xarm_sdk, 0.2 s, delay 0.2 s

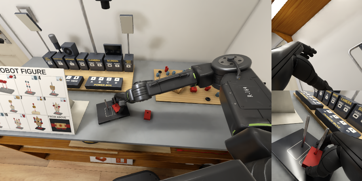R 459 11 863, -15 36 -92, 92 39 0, 45, tips 13 10 105, 20 68 105, 6 68 105, -9 36 47, -18 35 43. L 520 282 1261, 87 -27 -41, -43 -4 -90, 81, tips 13 10 103, 18 -89 104, 3 -90 105, -11 -90 102, -24 -88 86. Base. Head -12 48. Camera 129 -16 1345, 65 -14 -74, -21 -98 0
right.set_servo_cartesian([459.0, 10.7, 862.7, -179.8, -23.0, 112.8])
right.set_gripper_position(473)
right.move_thumb(13.2, 10.1, 104.5)
right.move_index(20.0, 67.6, 105.5)
right.move_middle(6.2, 67.5, 104.9)
right.move_ring(-8.7, 35.9, 46.8)
right.move_little(-18.5, 35.4, 42.7)
left.set_servo_cartesian([519.6, 282.3, 1261.4, -114.3, -8.5, -103.1])
left.set_gripper_position(850)
left.move_thumb(12.7, 10.4, 103.3)
left.move_index(17.7, -89.1, 104.2)
left.move_middle(3.3, -89.6, 105.2)
left.move_ring(-10.5, -90.1, 102.1)
left.move_little(-23.6, -87.9, 85.7)
base.move(0.0, 0.0, 0.0)
head.move(-12.4, 48.0)

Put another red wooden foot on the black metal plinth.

right.set_servo_cartesian([458.8, 12.4, 861.8, -179.8, -22.9, 97.3])
right.set_gripper_position(311)
right.move_thumb(14.9, 29.8, 101.5)
right.move_index(19.0, 58.0, 104.4)
right.move_middle(5.3, 57.6, 103.9)
right.move_ring(-8.8, 36.1, 46.4)
right.move_little(-17.9, 35.0, 42.8)
left.set_servo_cartesian([519.9, 282.2, 1261.4, -114.3, -8.5, -103.1])
base.move(-0.1, 0.0, 0.0)
